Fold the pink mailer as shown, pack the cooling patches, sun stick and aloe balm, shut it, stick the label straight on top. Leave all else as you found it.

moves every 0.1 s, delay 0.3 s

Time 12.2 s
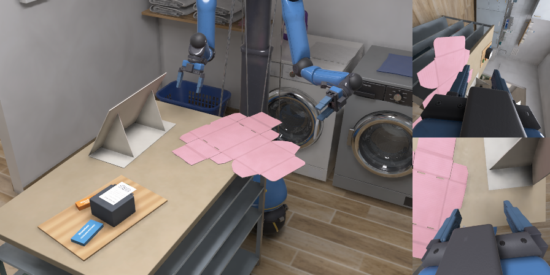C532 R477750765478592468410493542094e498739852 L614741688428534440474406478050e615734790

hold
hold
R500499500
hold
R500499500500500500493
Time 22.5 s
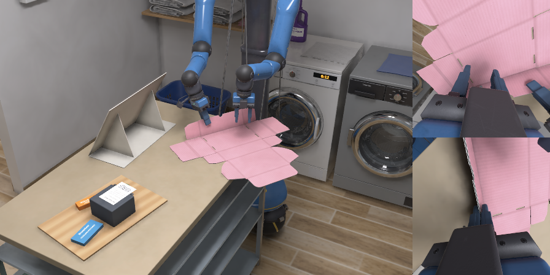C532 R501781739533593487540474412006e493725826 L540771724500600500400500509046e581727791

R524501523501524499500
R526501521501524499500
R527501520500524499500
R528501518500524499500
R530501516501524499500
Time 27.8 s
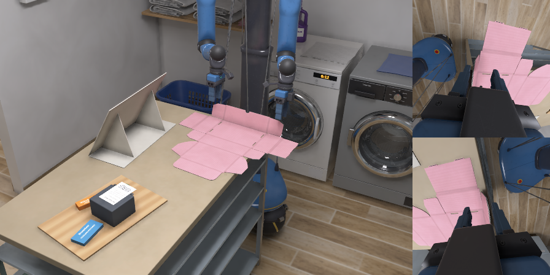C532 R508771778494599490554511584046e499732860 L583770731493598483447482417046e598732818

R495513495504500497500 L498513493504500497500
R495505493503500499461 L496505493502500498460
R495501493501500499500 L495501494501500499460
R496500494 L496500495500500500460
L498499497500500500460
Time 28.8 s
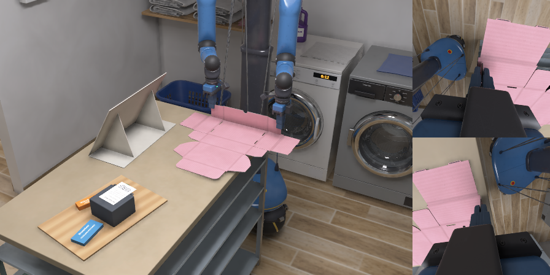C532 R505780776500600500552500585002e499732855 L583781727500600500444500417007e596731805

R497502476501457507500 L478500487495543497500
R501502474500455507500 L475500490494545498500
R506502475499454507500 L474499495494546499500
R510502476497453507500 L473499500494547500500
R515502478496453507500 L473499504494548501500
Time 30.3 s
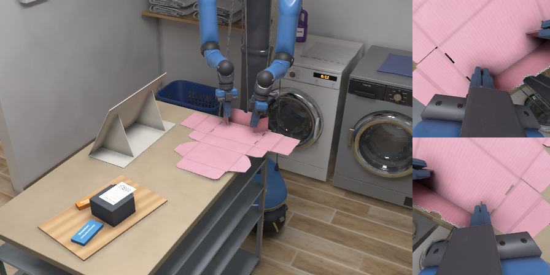C532 R524779752506598482405500470002e504730839 L552781734481598497488500599006e594732808

R505505505500488499500 L503498504501511500500
L502499500501505500500
hold
hold
R500505502499499500500
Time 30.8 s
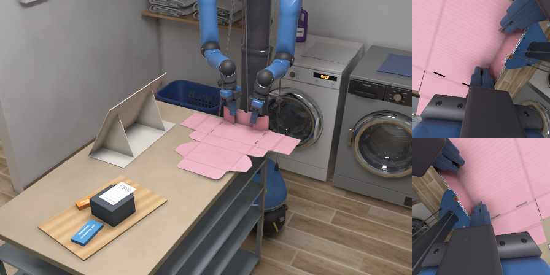C532 R530779755513598486424500434002e504730840 L553781741481598505528500596006e595732811

hold
hold
hold
hold
L501498499
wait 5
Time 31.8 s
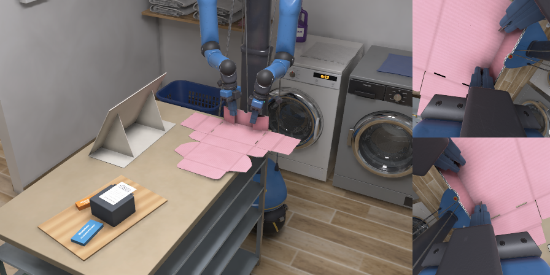C532 R531779755513598486425500434002e504730840 L553781741481598505529500596006e595732810

hold
R498505501500502500500 L501498498500498500500
R493505497500513500500 L500498492500486500500
R486505493500526500500 L499499484501473500500
R480505493500537500500 L501499477501463500500
R476505494500543501512 L503499474500457500510
R474505498499545501500 L508499475500455500508
R474505502499545501526 L511499477500455500522
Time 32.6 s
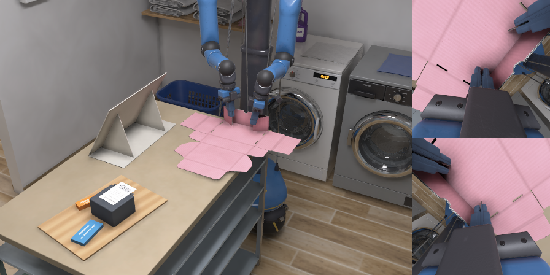C532 R527779752509598483410501457002e504730840 L552781736480598500501500600006e594732810

R475505506499542501500 L513499481501459499500
R479500506499537501500 L513498485500464500500
R486493506500527501500 L511494490500473500500
R492489505500517500500 L508490494500483499500
R497492502500508500500 L505493497500492499500
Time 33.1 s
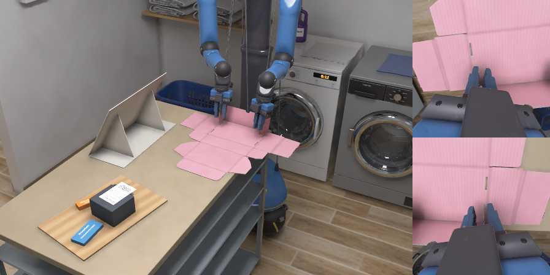C532 R513781752493598482407500537028e503730841 L557780724486598486428500569014e594732806

R499498501 L501498500
hold
hold
hold
hold
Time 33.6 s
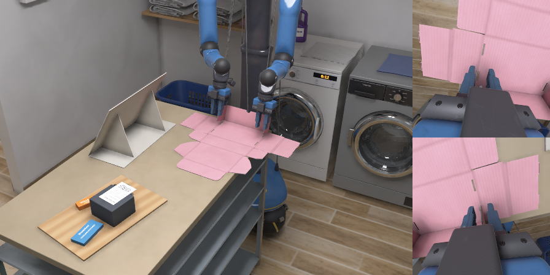C532 R510778754489598484418500557028e502730841 L560778722490598483414500551028e593731805

R495488501 L503487498
R488479503 L508477494501500499496
R472487505502500499500 L518483484504500497500
R458501506504499499497 L529496475507500494495
R452508506504499498500 L536507472507500494500
R452511507504499499500 L540514473505500496500
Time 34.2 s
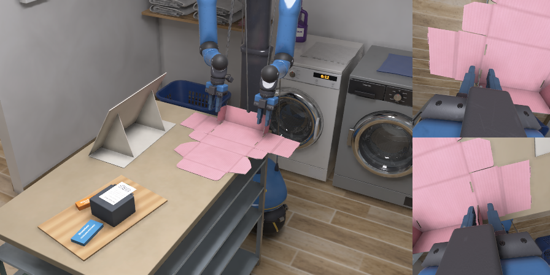C532 R506772755490598485417500556028e502730841 L563772719491598485414501551028e593731804

R454512512504498499500 L541516476503500497500
R456512518505498499497 L542516478502500497500
R463515527506498498500 L541517479501500497500
R471517534506498498500 L539517479501500497497
R483515533505499499500 L533514482501500498500
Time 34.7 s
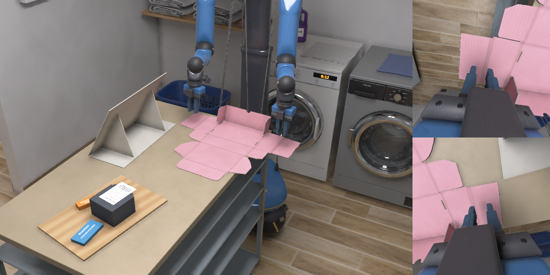C532 R480777760494600492416499554022e497730842 L584777705499600495414502551023e594727788

R492511526504499499500 L525510487501500499500
R497506514 L513505493
L504501498500500499500
hold
hold
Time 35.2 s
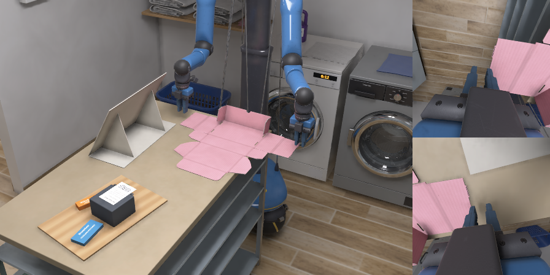C532 R469785775498600501414497551022e495732849 L602785696502600498414503552020e598723777

hold
hold
R501507500501500501500 L500510500
R501514500 L500519500499500499500
R501513500 L501517500
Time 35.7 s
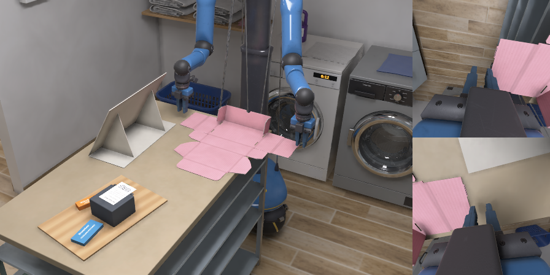C532 R469785775497600502414497551022e495732850 L602785696503600498414503552020e599722776

R500510500500500501500 L500513500499500499500
R500510500 L500515500
R501510500 L499519501
R505506498 L498515502
R507502496 L497507502
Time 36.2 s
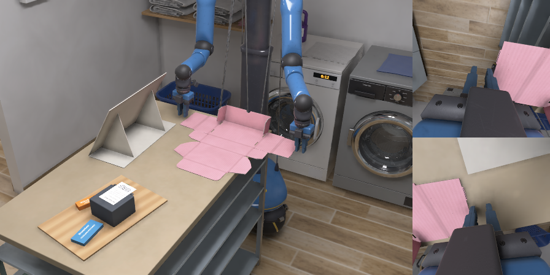C532 R469791775496600503414495551022e496732850 L602793696504600497414505551020e598722776

R505500497 L496497502
R502500499 L496490503
R501500499 L496491503
L495496503
R501496499 L495498503
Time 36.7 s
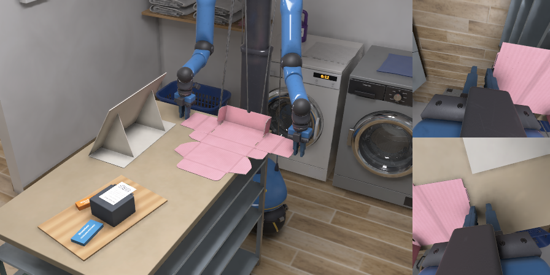C532 R471793774495600503414495551021e496732849 L601797696505600497414506551019e598722776

R502491499499500499500 L496497503500500502500
R504486498496499497500 L495493504501500504500
R506483497494499495500 L494489505501500506500
R507482496493500493500 L492485506501500507500
R509482495492500492500 L491484507501500507500
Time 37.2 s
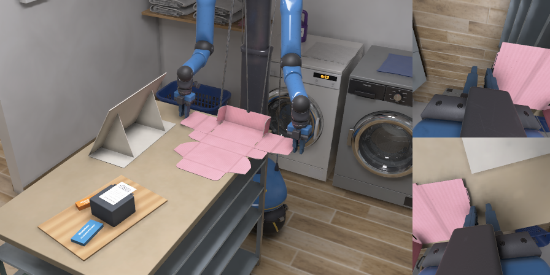C532 R471791774495600502414495552020e496732849 L600794697504600496414505551019e598723778

R510484494492499492500 L489484507501500506500
R512486493492499492500 L487484508501501506500
R513488492493499493500 L486486509501501506500
R513490492494499495500 L486489509501500506500
R512494493496499496500 L488492507501500505500
